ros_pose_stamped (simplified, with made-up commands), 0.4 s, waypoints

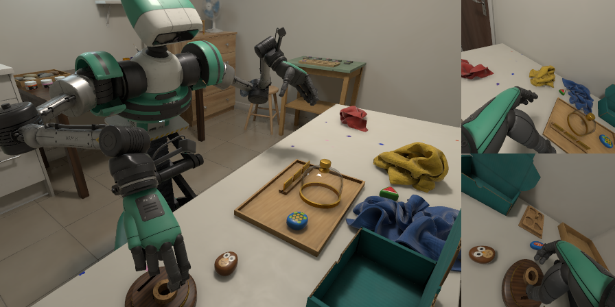R 692 -379 79, 3 -3 -100, 97 -22 3, 51, tips 15 13 124, 24 78 125, 6 78 125, -10 41 65, -21 39 59. L 522 256 207, 52 -57 -64, -62 -76 18, 96, tips 15 12 123, 21 -106 124, 4 -106 125, -13 -107 122, -28 -104 102. Base. Camera 1000 -544 469, -62 63 -46, 71 70 0
right_pose: {position: {x: 0.6917, y: -0.3789, z: 0.0794}, orientation: {x: 0.782, y: 0.623, z: 0.001, w: 0.019}}
right_gripper: {position: 0.0508}
right_thumb: {thumb_x: 0.0148, thumb_y: 0.0127, thumb_z: 0.1241}
right_index: {index_x: 0.0241, index_y: 0.0785, index_z: 0.1253}
right_middle: {middle_x: 0.0065, middle_y: 0.0784, middle_z: 0.1251}
right_ring: {ring_x: -0.0102, ring_y: 0.0408, ring_z: 0.0652}
right_little: {little_x: -0.0212, little_y: 0.0387, little_z: 0.0589}
left_pose: {position: {x: 0.5217, y: 0.2556, z: 0.2066}, orientation: {x: 0.865, y: -0.267, z: 0.366, w: 0.216}}
left_gripper: {position: 0.0960}
left_thumb: {thumb_x: 0.0150, thumb_y: 0.0120, thumb_z: 0.1231}
left_index: {index_x: 0.0211, index_y: -0.1056, index_z: 0.1242}
left_middle: {middle_x: 0.0040, middle_y: -0.1062, middle_z: 0.1253}
left_ring: {ring_x: -0.0126, ring_y: -0.1069, ring_z: 0.1215}
left_little: {little_x: -0.0281, little_y: -0.1044, little_z: 0.1022}
base: {forward: 0.0000, left: 0.0000, turn_left: 0.000}

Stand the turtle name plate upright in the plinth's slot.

right_pose: {position: {x: 0.6778, y: -0.2459, z: 0.1385}, orientation: {x: 0.748, y: 0.661, z: -0.026, w: 0.051}}
right_gripper: {position: 0.0489}
right_thumb: {thumb_x: 0.0148, thumb_y: 0.0147, thumb_z: 0.1241}
right_index: {index_x: 0.0241, index_y: 0.0786, index_z: 0.1253}
right_middle: {middle_x: 0.0064, middle_y: 0.0781, middle_z: 0.1251}
right_ring: {ring_x: -0.0102, ring_y: 0.0398, ring_z: 0.0662}
right_little: {little_x: -0.0214, little_y: 0.0388, little_z: 0.0598}
left_pose: {position: {x: 0.5216, y: 0.2559, z: 0.2064}, orientation: {x: 0.864, y: -0.267, z: 0.367, w: 0.217}}
